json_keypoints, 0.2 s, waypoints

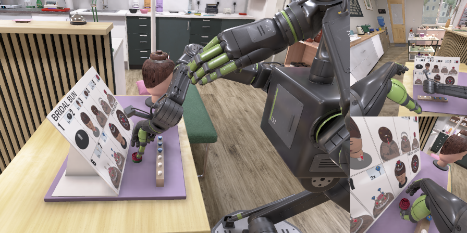R 548 -37 802, 30 8 -95, 25 -97 0, 49, tips 15 15 125, 24 79 125, 6 79 125, -10 40 66, -22 39 59. L 358 150 1139, 30 -53 -79, -92 -37 -10, 96, tips 15 12 123, 21 -106 124, 4 -106 125, -13 -107 122, -28 -104 102. Base. Camera 471 631 1285, -6 -88 -47, -100 5 3
{"right": {"points": [511.8, -46.2, 916.2, 539.1, -3.1, 802.2, 556.6, -70.1, 802.1], "thumb": [15.1, 14.6, 124.6], "index": [23.6, 78.7, 125.4], "middle": [6.0, 79.0, 125.2], "ring": [-9.9, 40.1, 65.8], "little": [-21.6, 39.2, 59.3]}, "left": {"points": [321.6, 212.8, 1234.6, 304.4, 128.0, 1133.2, 411.4, 171.3, 1145.2], "thumb": [15.0, 12.0, 123.1], "index": [21.1, -105.7, 124.2], "middle": [4.0, -106.2, 125.3], "ring": [-12.6, -106.9, 121.5], "little": [-28.2, -104.4, 102.2]}, "base": [0.0, 0.0, 0.000]}

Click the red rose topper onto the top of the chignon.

{"right": {"points": [512.1, -45.6, 901.1, 539.4, -3.3, 786.9, 556.8, -69.7, 787.1], "thumb": [15.2, 13.8, 124.5], "index": [23.6, 78.3, 125.4], "middle": [6.0, 79.4, 125.2], "ring": [-10.0, 40.2, 65.6], "little": [-20.8, 38.7, 59.4]}, "left": {"points": [322.2, 213.2, 1234.3, 304.4, 127.9, 1133.4, 411.6, 170.8, 1145.0]}, "base": [0.0, -0.4, 0.000]}
